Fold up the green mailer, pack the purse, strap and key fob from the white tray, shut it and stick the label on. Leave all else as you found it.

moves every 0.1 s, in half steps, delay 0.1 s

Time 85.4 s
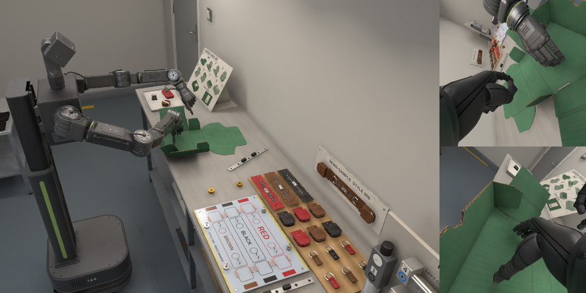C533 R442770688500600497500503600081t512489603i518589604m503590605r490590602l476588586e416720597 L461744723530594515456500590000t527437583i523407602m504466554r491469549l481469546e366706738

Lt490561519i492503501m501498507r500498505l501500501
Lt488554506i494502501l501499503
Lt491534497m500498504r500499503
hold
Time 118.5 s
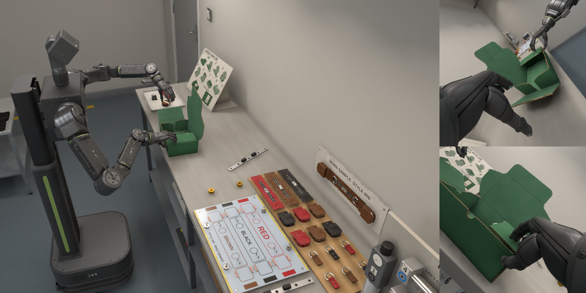C533 R438759657543585531572447545041t513515604i517567605m504569605r489564602l477566592e386745560 L425743746522594474440534572080t513510603i518413605m503413606r490414602l476418589e330712772

L514500475508506500500t500497501i500499500m500500499l500499499e522494496
L523502463513508500500t500496501i500499499r500503500
L527504458516510501500t500490502i500499500m500501500r500505500l500503501
L528504456517510499500t500496500m500504500r500502500l500499500
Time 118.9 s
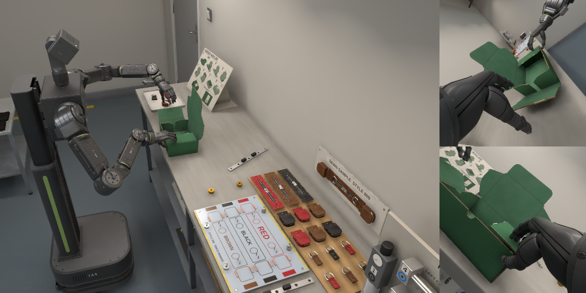C533 R438759657543585531572447545041t513515604i517567605m504569605r489564602l477566592e386745560 L427743742521595478442531575079t513506604i518416606m503413605r489414602l477416588e332711771

L528504456517510499500t500497499i500500499m500506500r500504500l500502502
L526504454517510499500t500498499m500506500r500505500l500504502
L526502454516510501500t500497500i500502499m500506500l500502501
L526502454516510501500t500495500i500503499m500506500r500505500l500502501
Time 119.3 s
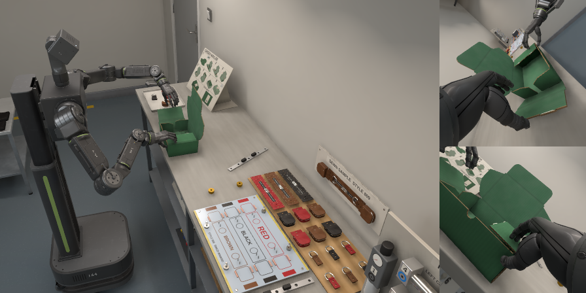C533 R438759657543585531572447545041t513515604i517567605m504569605r489564602l477566592e386745560 L432744736520597486446523581070t513501604i517418606m503419605r489420602l476419589e339711769

L528502456516512501500t500495500i500505500m500505500r500505500l500504502
L528504456517512499500t500495500i500506500m500505500r500505500
L528504456517510499500t500496500i500506500m500505500r500505500
L528504456517510499500t500495500i500506500m500505500r500505500l501505501
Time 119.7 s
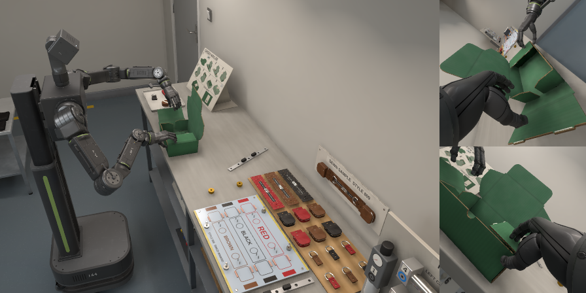C533 R438759657543585531572447545041t513515604i517567605m504569605r489564602l477566592e386745560 L436745729519598494452515586058t513495604i517424605m503425605r489426602l476423591e346711766

L526504455516510501500t500495500i500506500m500505500r500504500l501505501e546486478
L526504455516510501500t500495500i500506500m500505500r500505500l500505500e547486476
L526504455516510501500t500498500i500502500m500501500r500505500l500505500
L524510461516510501500t500488499i500506500m500503500r500505500l500505500
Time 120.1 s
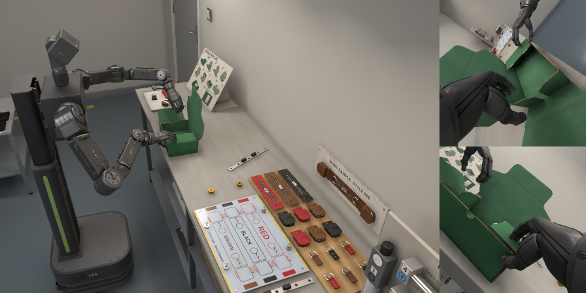C533 R438759657543585531572447545041t513515604i517567605m504569605r489564602l477566592e386745560 L441746722519598502457507590046t513490604i517431605m504431605r489431602l477429592e353709763

L520516468513508500500t500498500i500503500m500503500r500503500l500502500
L513530477t500496500i500505500m500505500r500504500l500504500
L506540487504502499500t500498500i500505500m500505500r500504500l500504500
L502548494m500505500r500505500
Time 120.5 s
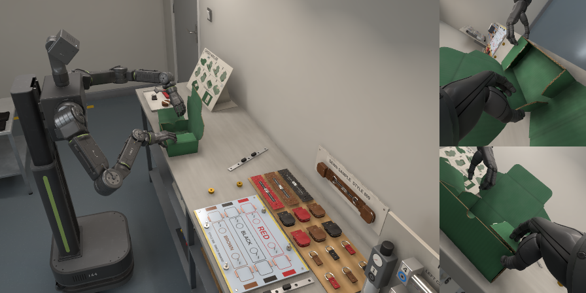C533 R438759657543585531572447545041t513515604i517567605m504569605r489564602l477566592e386745560 L444749717519598507461501592037t513485604i517435605m504435605r489436602l477434592e358709759

L498550499t500496500i500505500m500504500r500505500l500504500
L498550499t500497500i500505500m500504500r500505500l500504500
L498552499t500497500m500504500l500504500
L499540498t500497500i500503500m500504500l500503500
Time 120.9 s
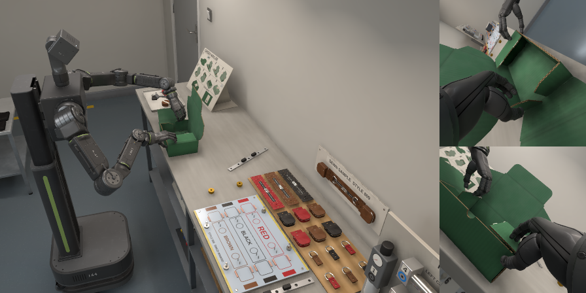C533 R438759657543585531572447545041t513515604i517567605m504569605r489564602l477566592e386745560 L444757717519598508461500592027t513481604i517441605m504440605r489442602l477439592e359713758

Lt500495500i500502500m500501500l500502500
L500508500t500501500i501500500l500501500
Lt500499500i500501500m500501500r500502500l500502500
Lt501490497i500506498m500504499r500505500l500506500
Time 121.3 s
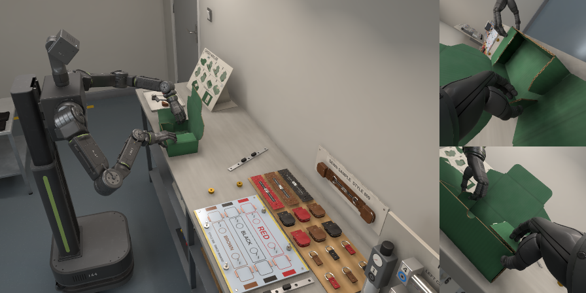C533 R438759657543585531572447545041t513515604i517567605m504569605r489564602l477566592e386745560 L444761717519598508461500592023t513478604i518443605m504442605r489443602l477441592e358715757

Lt500497500i500503500m500503500r500503500l500503500
Lt500497500i500503500m500504500r500506500l500506500
Li500501501m500503501r500506500l500506500
Lt499498501i500503501m500504501
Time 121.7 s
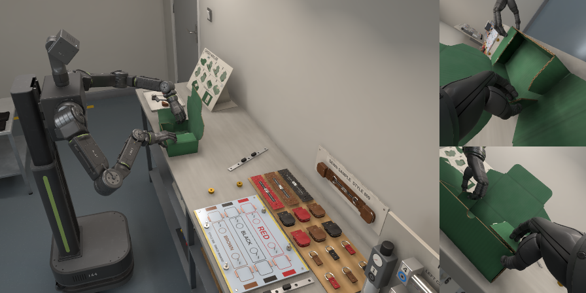C533 R438759657543585531572447545041t513515604i517567605m504569605r489564602l477566592e386745560 L444761717519598508461500592014t513474604i518447605m504446605r489449602l477447592e358715757

Li500504500m500504500r500506500l500506500
Lt500497501i500505500m500505500r500501499l500506500
Lt500495500i500506500m500506500
Lt500499500i500505500m500505500
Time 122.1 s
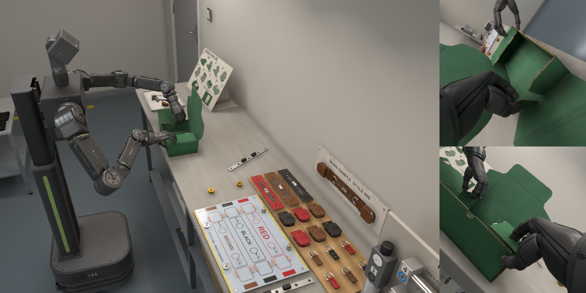C533 R438759657543585531572447545041t513515604i517567605m504569605r489564602l477566592e386745560 L444761717519598508461500592008t512473605i518452605m504452605r489451603l476454592e358715757

Li500506500m500506500
Lt501488496i500505498m500502498r501502499l501502500
Lt503475490i499510495m500504497r501503499
Lt504468484i499512492m500506495r501504499
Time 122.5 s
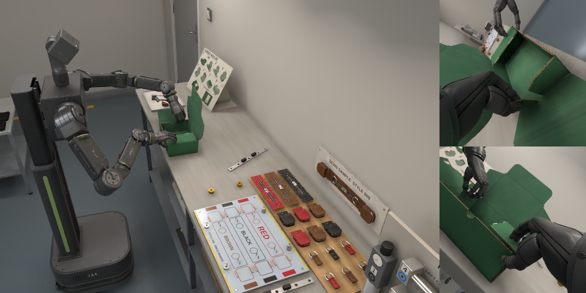C533 R438759657543585531572447545041t513515604i517567605m504569605r489564602l477566592e386745560 L444761717519598508461500592001t512470604i518458605m504454606r489451602l477457592e358715757

Lt504470484i499514492m500510495r500505498
Lm501511494r500506498
Li501516491l501501499
Li500516492
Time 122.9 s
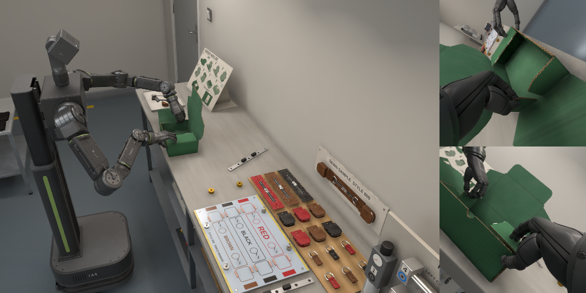C533 R438759657543585531572447545041t513515604i517567605m504569605r489564602l477566592e386745560 L444761717519598508461500592000t512466604i516457604m503454605r489451602l476458592e358715757

Lr501506498
hold
hold
L497502495
L496506493
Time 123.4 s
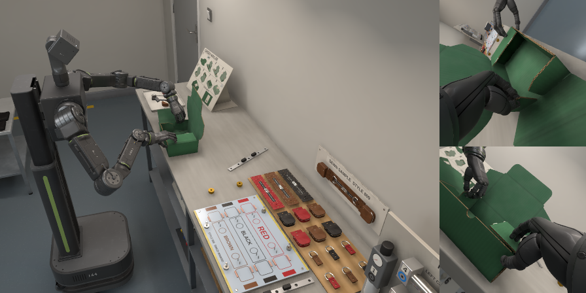C533 R438759657543585531572447545041t513515604i517567605m504569605r489564602l477566592e386745560 L444761717519598508461500592000t512466604i518458604m504454605r489451602l477458591e358715757

L495510488
L495514488
L496516486
L495518488
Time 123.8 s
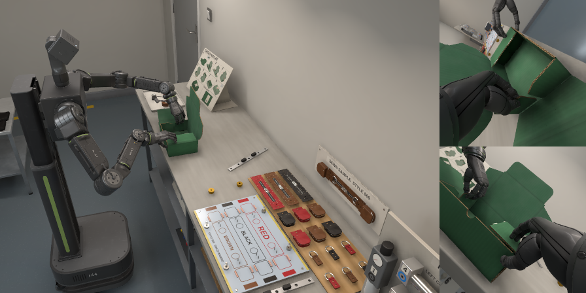C533 R438759657543585531572447545041t513515604i517567605m504569605r489564602l477566592e386745560 L444762715520598508461500592000t513466604i519457605m504455605r490453602l477460590e358716757

hold
L497516495t504472485i498517491l499496502
hold
hold
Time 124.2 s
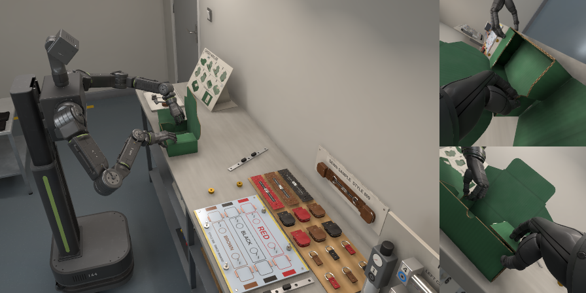C533 R438759657543585531572447545041t513515604i517567605m504569605r489564602l477566592e386745560 L443763714521597509460500592000t514466604i517457605m504456604r490455601l478462589e358716757

hold
hold
R500508500499510502500 Li500518490l499494503
R501508498501518498500
R499510498499526498500
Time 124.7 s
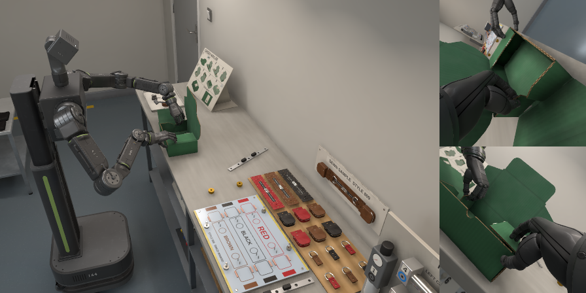C533 R438759657543585530573447544041t514515604i517567605m504569605r489564602l477566592e386745560 L443763714521597509461500592000t514466604i517456605m504456604r490455601l477463589e358716757

R499510496499528496500
R499510496499528496500
R499510496499528496500
R499510496499530496500
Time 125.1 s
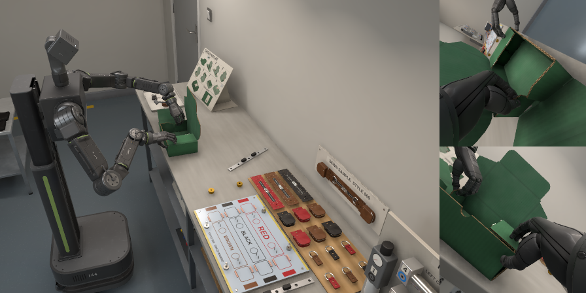C533 R438760656550583524576445533041t514515604i517566605m504570605r489565603l477566592e383750565 L443763714521597509461500592000t514466604i517456605m504456604r490455601l478463589e358716757

R499510496499530496500
R499508498499530496500e465542548
R499508498499528496500e456544551 Lt502473485i499519490
R501508498499520498500e463534541
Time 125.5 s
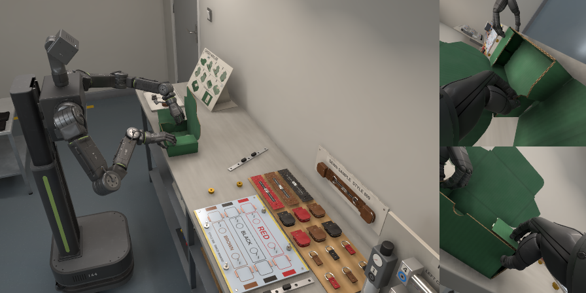C533 R438760655556581516579442521041t514515604i517566605m504570605r489564603l477566592e379755571 L443763714521597509461500592000t514466604i517456605m504456604r490455601l478463589e358716757

R501508498
R501506498498506499500
R501506498
hold
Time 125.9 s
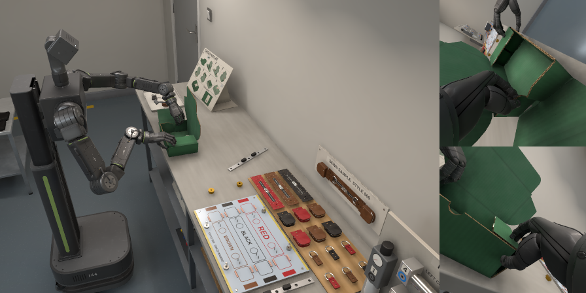C533 R438760655558580511579441514041t513515604i517567605m504569605r489564602l477566592e375760576 L443763714521597509461500592000t514466604i518456605m504456604r490455601l478463589e358716757

hold
R500506500e493504502
R500508500e488508505 L498512501
Re488508505 L496504507
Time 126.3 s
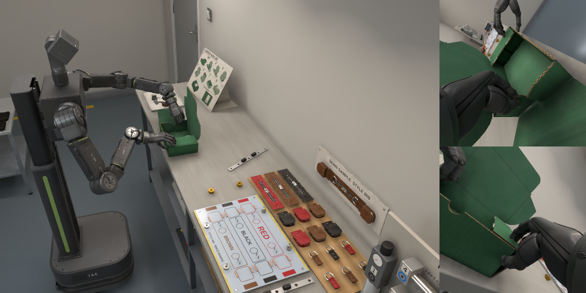C533 R438761655559580510579440514041t514515604i517567605m504569605r489564602l477566592e374760576 L443763714521597509460500592000t514466604i518456605m504456604r490455601l478463589e358716757

L495498511t501479490i498514493m500507497r500501500l500496502
L497498512t500492497i499505498m500502499l500499501
L496498507t501500500i500499500m500500499r500500499l500501499
Lt500501500i499498500m500499500r500500499l499500500
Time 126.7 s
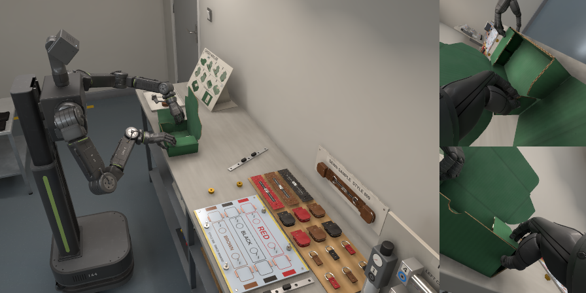C533 R438761655559580510579440514041t513515604i517566605m503569605r489564602l477566592e373761577 L443762715520598509461500592000t513467604i519457605m505455605r489453602l477461590e358716757

L498500501499498502500t501501500i500497500m500498500r500499499l499498500
Lr500499500l499499500
Lt501501499i500497500m500498499r500498500l500498500
Lt500504500i500495501m500496500r500495500l500489501
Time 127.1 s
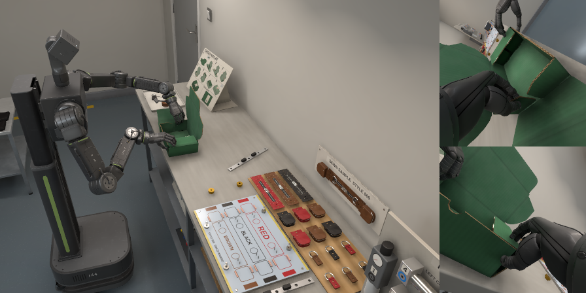C533 R438761655559580510579440514041t513515604i517567605m503569605r489564602l477566592e373761577 L443762716519598508460500592003t513469604i518454605m505453605r489451601l477460590e358716757

L500500500i500495500m499496500l501488501
Lr500496501l501487502
Lt499503500i499497500m499497500r500497501l501489501
L500500500t499504500i499496500m500496500l500492501
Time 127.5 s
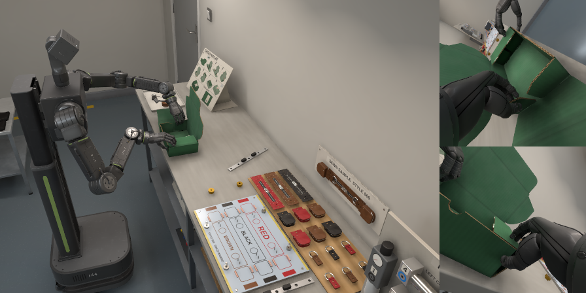C533 R438761655559580510579440514041t513515604i517567605m503570605r489565602l477566592e373761577 L443762716519598508460500592011t513473604i518449605m504449605r489446602l477448591e358716757

Ll500496500
Lr500499500
L498496499t500503500i500497500m500497500r500497500l500498500
L498482499t500504500i500496500m500497500r500496500l500497500
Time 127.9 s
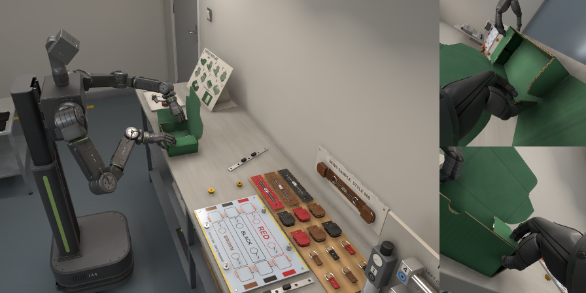C533 R438761655559580510579440514041t513515604i517567605m503570605r489565602l477566592e373761577 L443762716519598508460500592018t512476604i517445605m504445605r489445602l477443591e358716757

L498464499m500497500l500497500
L500442500t500506500i500495500m500495500r500495500l500495500
L498426501498500499500t500503500i500497500m500497500r500497500l500497500e503466509
L493422504492494500500t500505500i500495500m500495500r500495500l500495500e493464517
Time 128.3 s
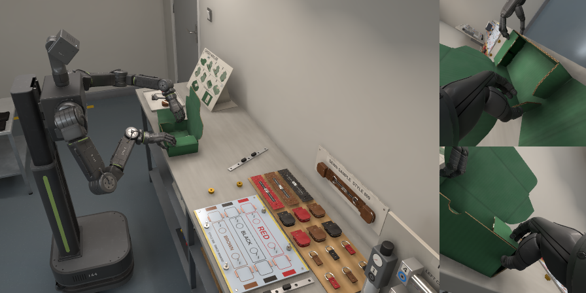C533 R438761655559580510579440514041t513515604i517567605m503570605r489565602l477566592e373761577 L443756716519598508460500592028t512481604i517440605m504440605r489439602l477438592e358714758

L481430507485488502500i500497500r500498500l500497500e479474523
L471444512474482503500t500504500i500496500m500496500r500497500l500496500
L463458520466476502500r500498500
L454472536464474502500r500498500l500498500
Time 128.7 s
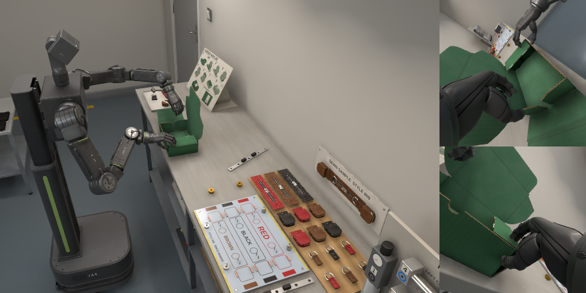C533 R438761655559580510579440514041t513515604i517567605m503570605r489565602l477566592e373761577 L440745717518598500454508588036t512485604i517436605m504436605r489436602l477434592e355710762

L447482557464476502500
L443494587469480499500
L440504611473484498500
L439510628476484497500
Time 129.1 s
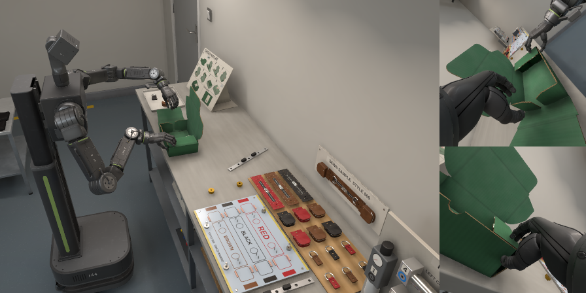C533 R438761655559580510579440514041t513515604i517567605m503570605r489565602l477566592e373761577 L432742727519597484443524578038t512486604i517435605m504435605r489435602l477433592e342711768

L442512627480486496500e416494523
L458508592487490496500
L477504549
hold
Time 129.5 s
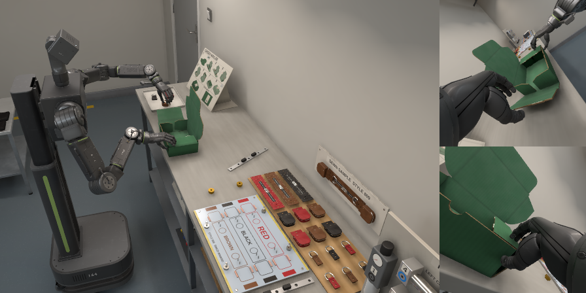C533 R438761655559580510579440514041t513515604i517567605m503570605r489565603l477566592e373761577 L423744745523594475438534571038t512486604i517435605m504435605r489435602l477433592e328711772

L498500501
hold
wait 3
L501500496
L503500497
